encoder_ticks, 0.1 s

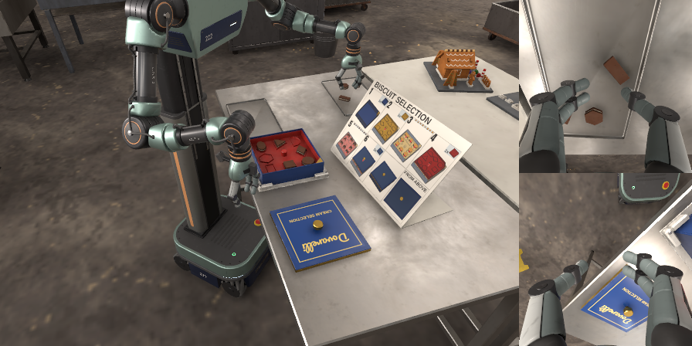R joints -1 27 113 29 -109 -79, 402 -340 102, 0 0 -100, 0 100 0, 50, tips 0 -34 145, 12 33 146, -12 33 146. L joints -1 50 86 50 -86 39, 411 523 64, 0 0 -100, -74 -67 0, 45, tips 0 31 146, 12 -30 146, -12 -31 147. Torso joints 854. Base. Camera 840 -941 822, -41 64 -65, 86 51 -4
2040,2354,3330,2374,803,1145,50,0,-34,145,12,33,146,-12,33,146,2038,2616,3026,2619,1064,2494,45,0,31,146,12,-30,146,-12,-31,147,854,0,0,2048

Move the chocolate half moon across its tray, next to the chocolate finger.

2040,2354,3330,2373,803,1145,49,0,-34,145,12,33,146,-12,33,146,2048,2627,3000,2630,1069,2658,38,0,27,145,12,-27,146,-12,-28,147,854,0,0,2048
